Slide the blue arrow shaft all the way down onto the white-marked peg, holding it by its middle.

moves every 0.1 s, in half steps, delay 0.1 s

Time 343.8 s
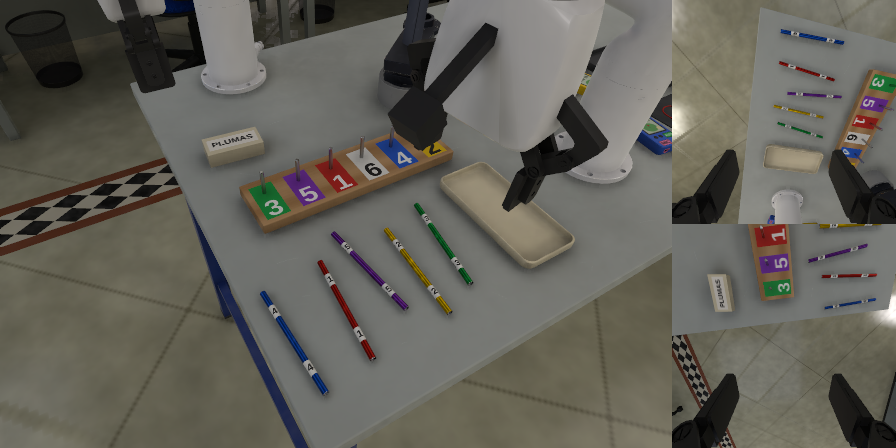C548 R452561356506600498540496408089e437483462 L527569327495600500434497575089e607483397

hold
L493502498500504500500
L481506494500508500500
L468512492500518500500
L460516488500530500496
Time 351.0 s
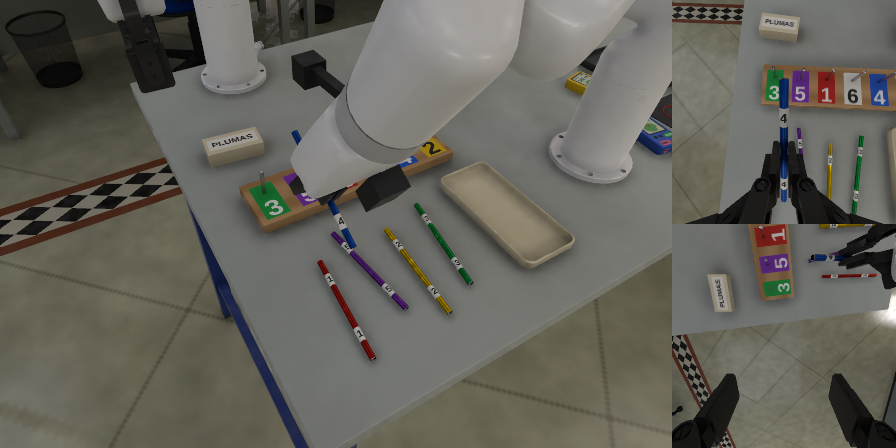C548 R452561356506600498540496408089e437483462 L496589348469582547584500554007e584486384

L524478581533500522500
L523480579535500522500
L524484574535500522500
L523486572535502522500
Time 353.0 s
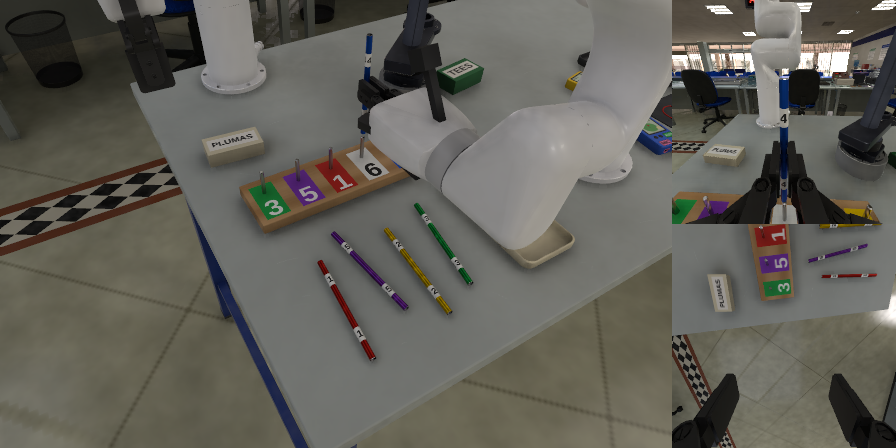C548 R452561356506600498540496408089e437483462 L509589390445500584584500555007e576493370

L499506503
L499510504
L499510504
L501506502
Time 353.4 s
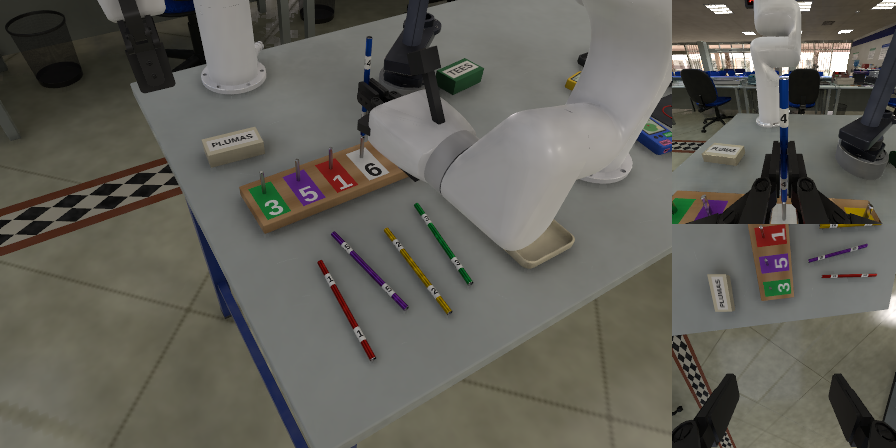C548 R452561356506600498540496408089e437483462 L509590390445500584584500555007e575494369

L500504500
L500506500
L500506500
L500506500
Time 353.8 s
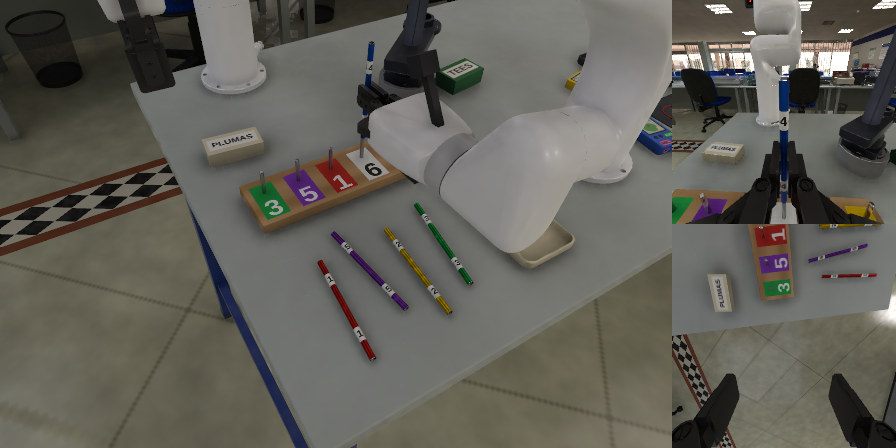C548 R452561356506600498540496408089e437483462 L509591390446500584584500554007e575494368

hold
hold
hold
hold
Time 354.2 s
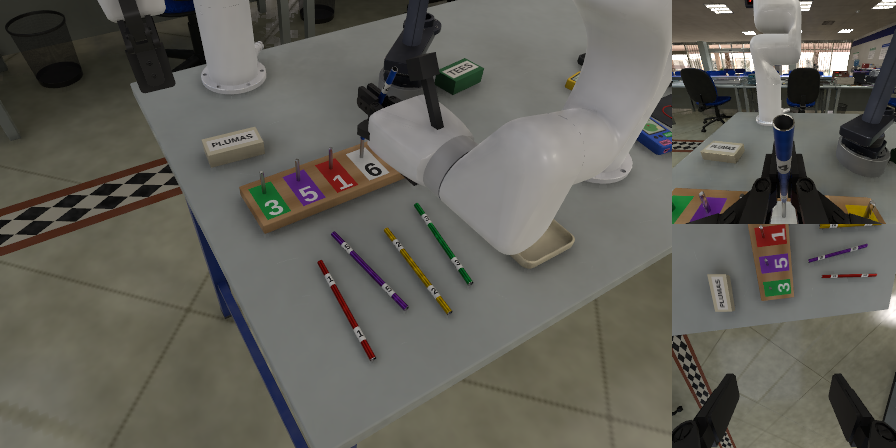C548 R452561356506600498540496408089e437483462 L509592390446500584584500554006e574495368

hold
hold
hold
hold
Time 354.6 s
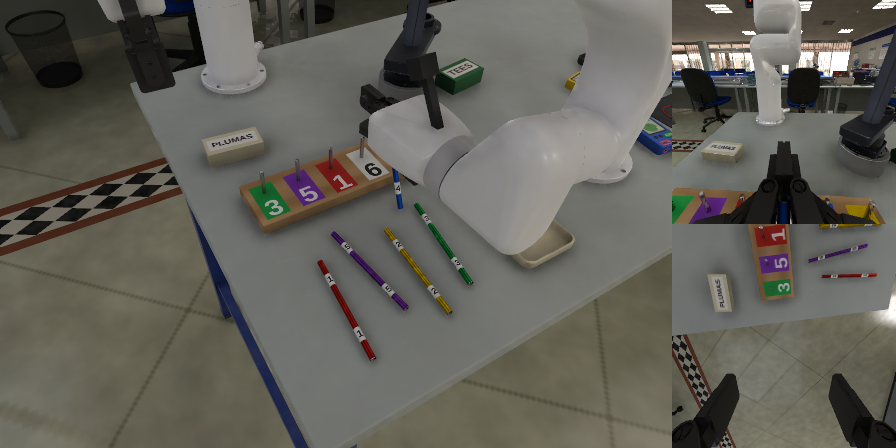C548 R452561356506600498540496408089e437483462 L509592390445500584584500555000e574495368

L500502500495500498500
L501506502489500493500
L499510503481500488500
L499512503474500481500
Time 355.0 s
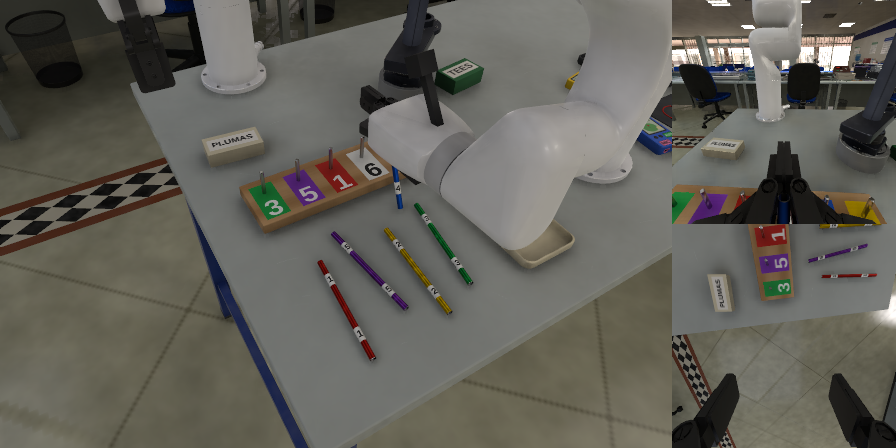C548 R452561356506600498540496408089e437483462 L509593390446508584584500554000e576492371

L498512501469500479500
L499514498467498478500
L497514497466494476500
L494514494466488476500
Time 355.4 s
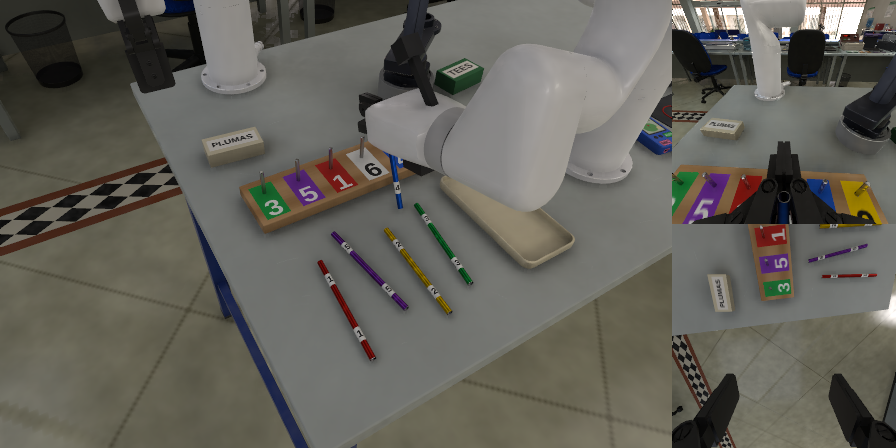C548 R452561356506600498540496408089e437483462 L509595390447533578583500556000e584486383

L489514493469484477500
L486512490469480479500
L483512489473478478500
L485512486475476477500
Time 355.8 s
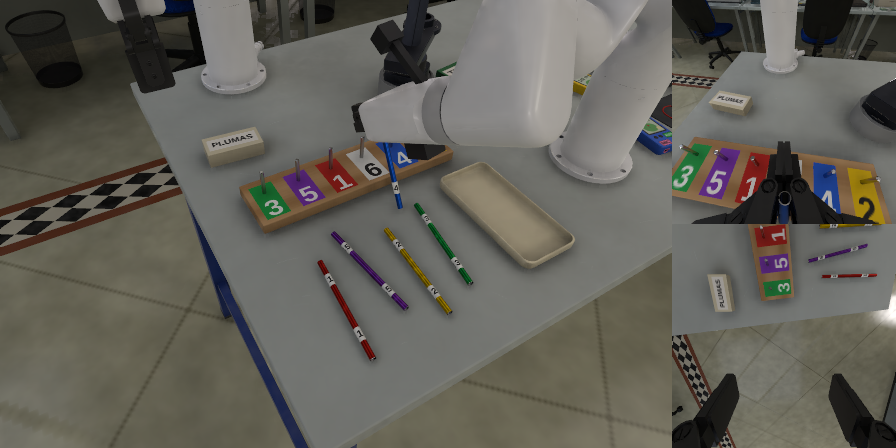C548 R452561356506600498540496408089e437483462 L506598388445555563576500566000e592483393

L484512484477474476500
L486512484477472476500
L486512484479472476500
L486512484479474476500
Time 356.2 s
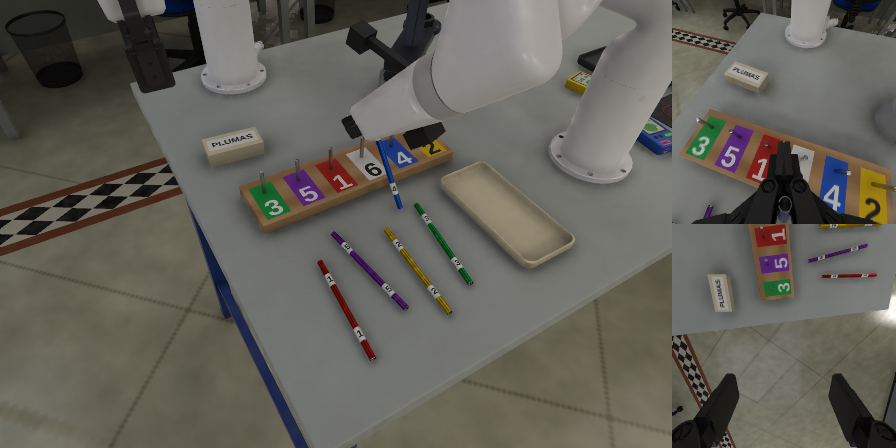C548 R452561356506600498540496408089e437483462 L503600385446572544563499578000e596483399

L486510479481472475500
L485508480483470476500
L483508476487468481500
L481510477490466484500
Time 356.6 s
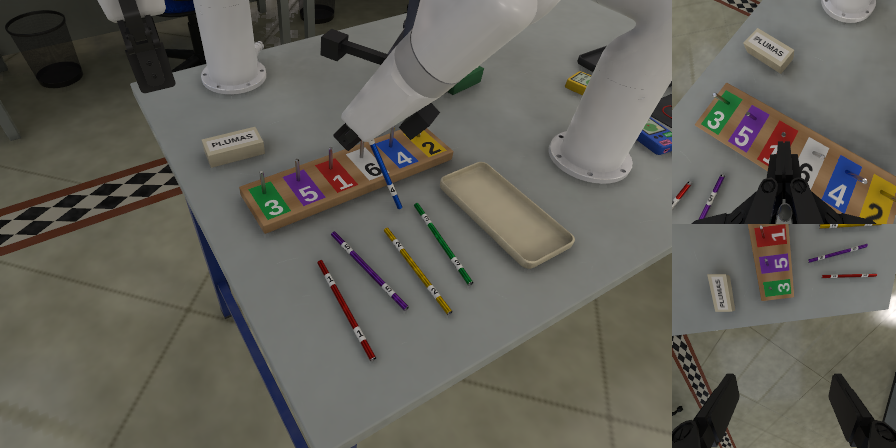C548 R452561356506600498540496408089e437483462 L500602381452584525546500589000e595483400

L480514473494464483500
L479516476494464483500
L478516472494464483500
L480518473495464480500
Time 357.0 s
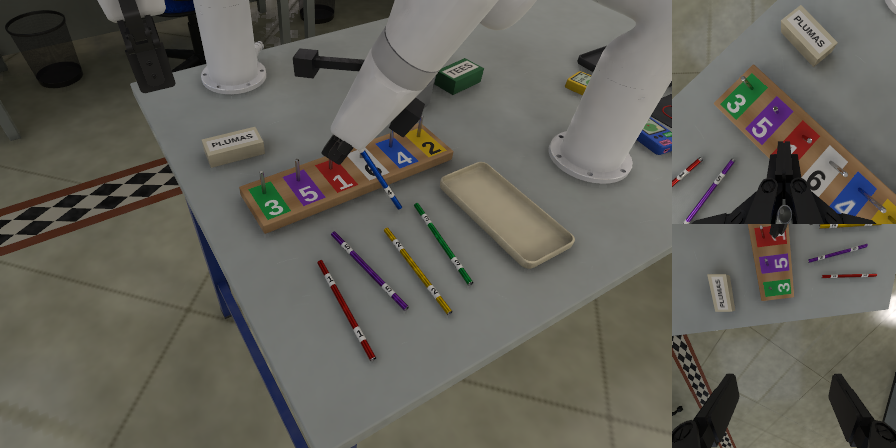C548 R452561356506600498540496408089e437483462 L496605376457590510523500597000e589483398

L481518469497464480500
L483518468498464482500
L488518464499464484500
L490518465500466483500
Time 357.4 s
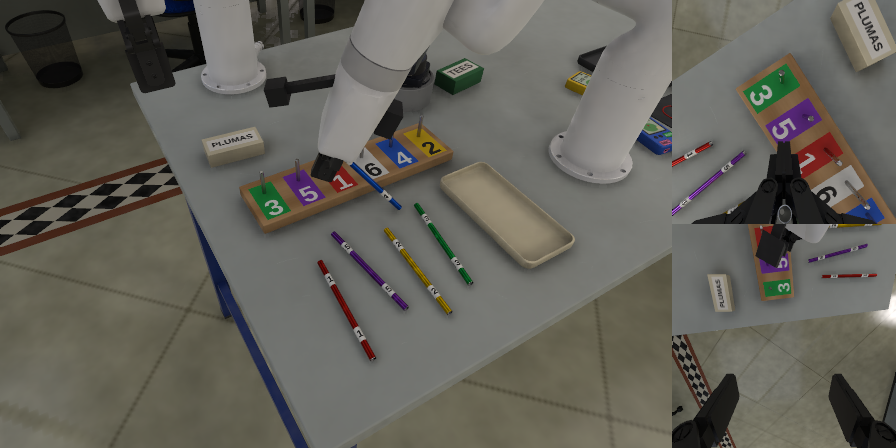C548 R452561356505600498540496408089e437483462 L493609369468595500499500600000e583485393

L493518462503464484500
L495520461503464484500
L497524461503466484500
L496526463503472484500
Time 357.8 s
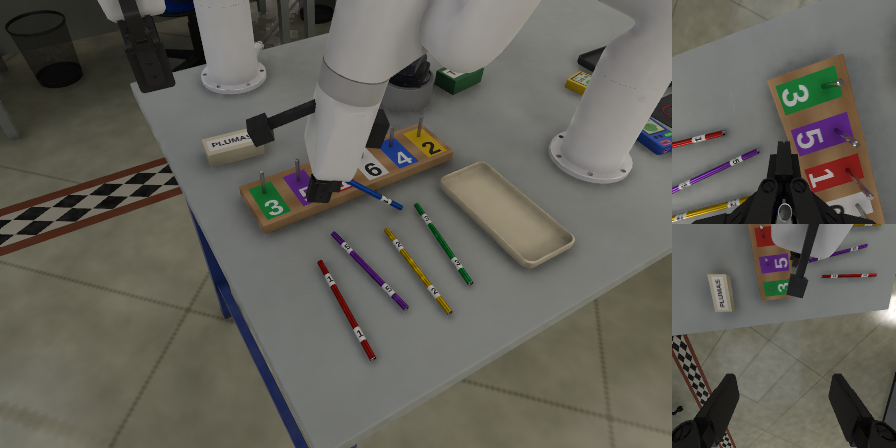C548 R452561356506600498540496408089e437483462 L492613362479598495475500597000e577487389

L495528474505480483500
L494526487506490485500
L494520494504496488500
L499514496
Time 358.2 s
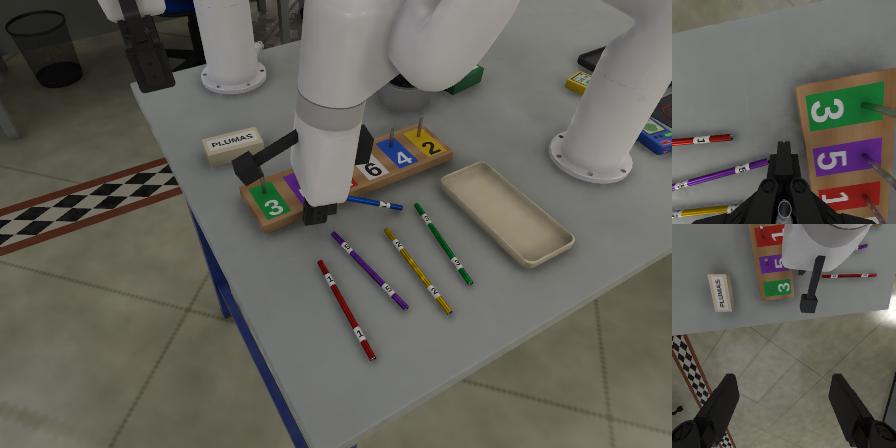C548 R452561356506600498540496408089e437483462 L491618358490599497466500594000e571490386

L498506501501500496500
hold
hold
hold
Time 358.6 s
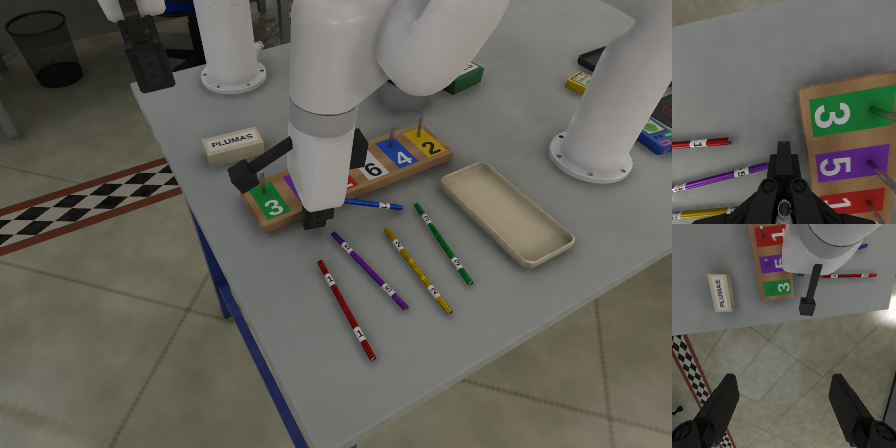C548 R452561356506600498540496408089e437483462 L490619358492600497466500594000e569491386

hold
L500500500500500500508
hold
hold
hold
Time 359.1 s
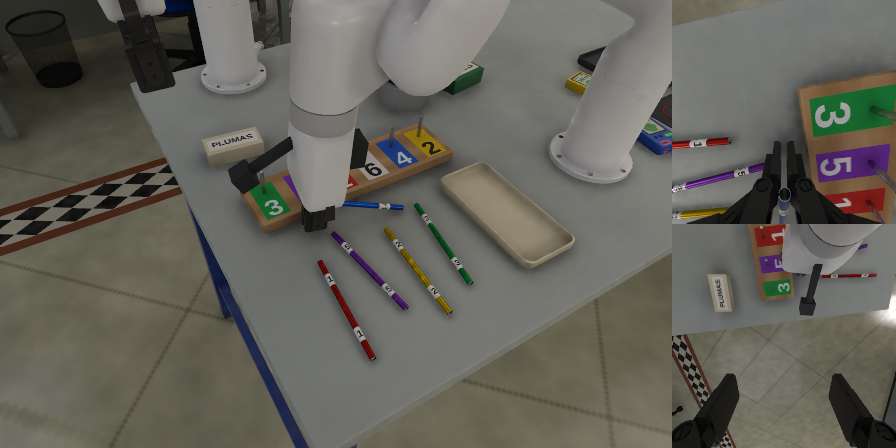C548 R452561356506600498540496408089e437483462 L490619358492600497466500594014e569491386

hold
hold
L500496500
L502488499
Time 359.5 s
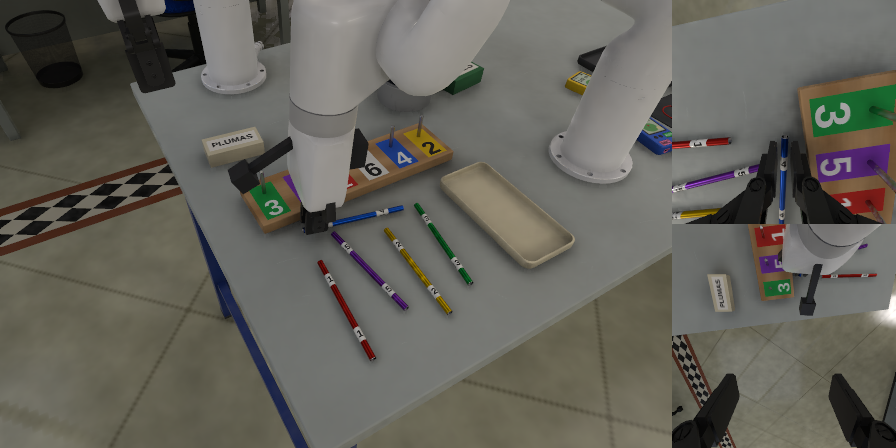C548 R452561356506600498540496408089e437483462 L490618358492600497466500594014e570491386

L507476502500500500512
L517464505501502497500
L529462511502504495513
L543470515503506490500
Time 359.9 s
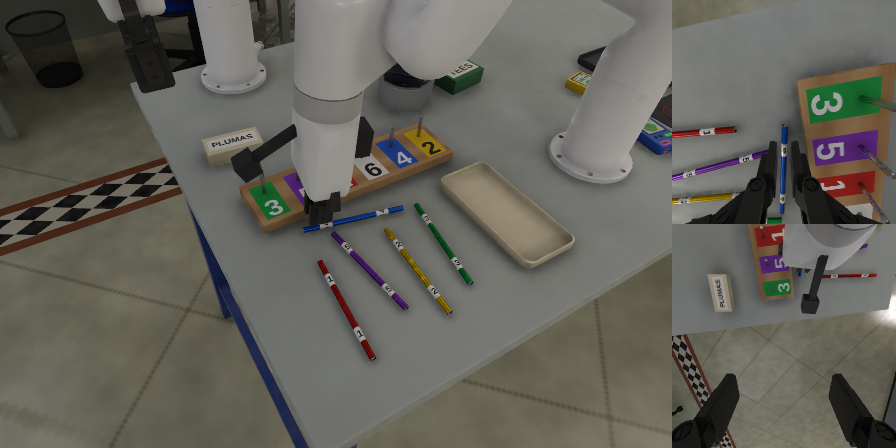C548 R452561356506600498540496408089e437483462 L493612359493600497467500594019e575488388

L550486516504506488500
L550494515505504490500
L540498512
L529502509501502497500
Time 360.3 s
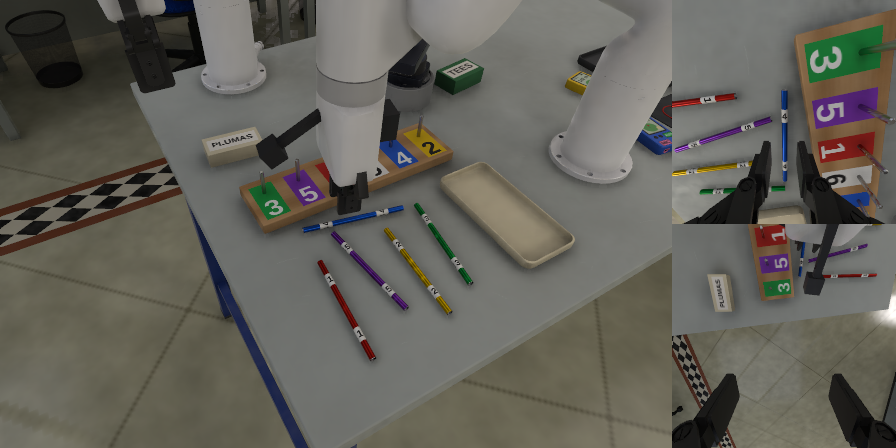C548 R452561356506600498540496408089e437483462 L503610362499600500470500595027e581486391

L515502506
L507502502499500498500
L500500500
hold
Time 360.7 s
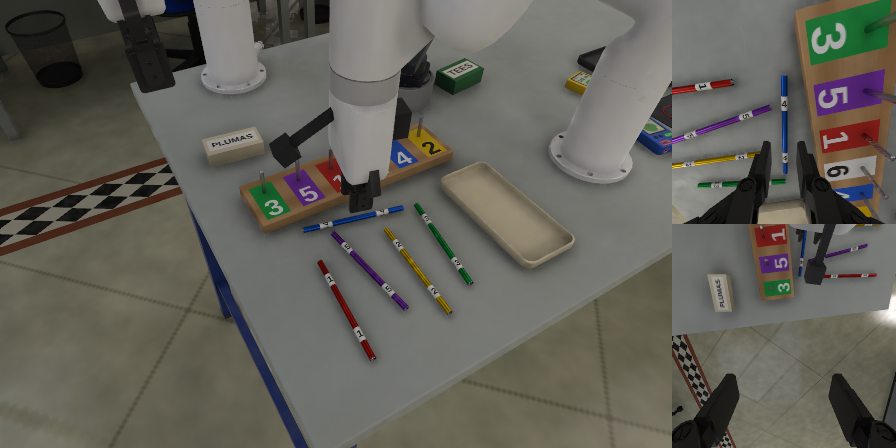C548 R452561356506600498540496408089e437483462 L505611362500600500470500596027e582485391

hold
hold
L500508500
L500516500
L501530502502498499500
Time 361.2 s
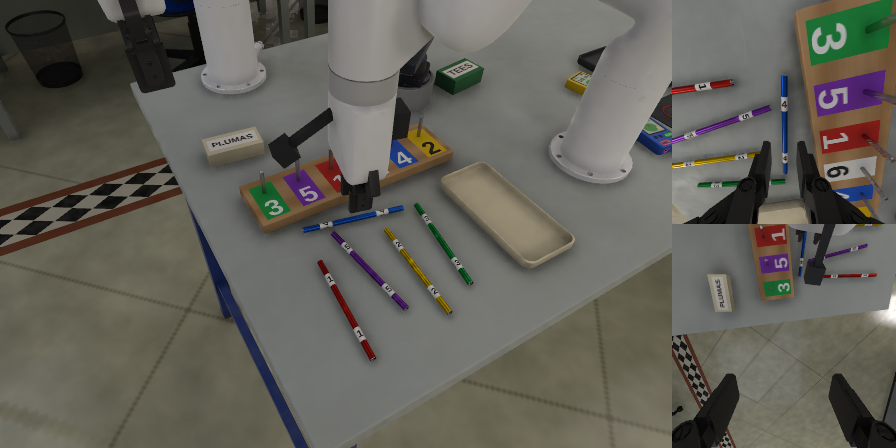C548 R452561356506600498540496408089e437483462 L504612362500600500470500596027e581486391

L501536502
L501538502
L500530500
L500522500
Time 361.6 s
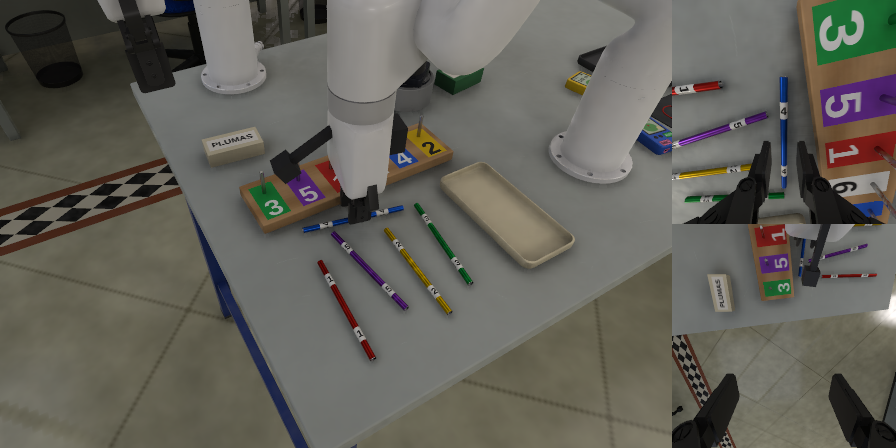C548 R452561356506600498540496408089e437483462 L504618363500600500470500595027e576488388

L500514500
hold
hold
hold
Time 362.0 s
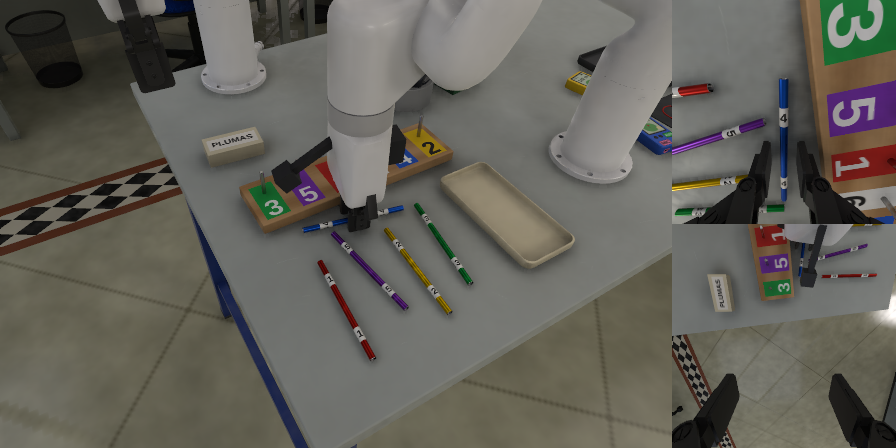C548 R452561356506600498540496408089e437483462 L504621363500600500470500595027e575488388

L500500500500500500473
hold
hold
hold
hold
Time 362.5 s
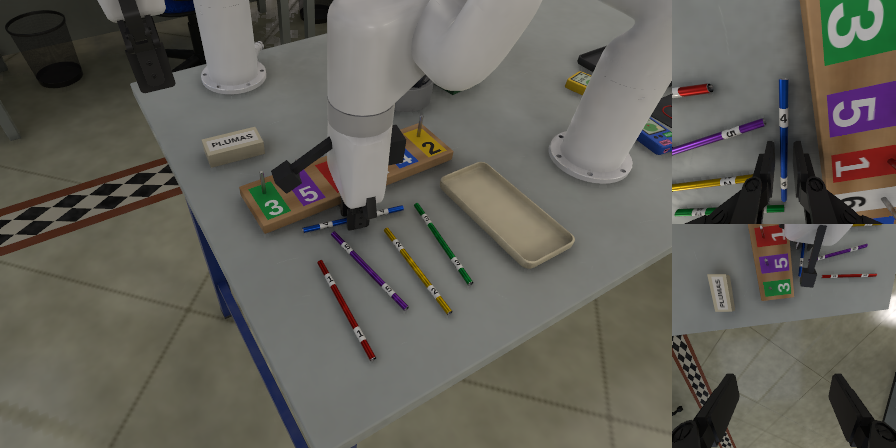C548 R452561356506600498540496408089e437483462 L504621363500600500469500595011e575488388

hold
hold
hold
hold
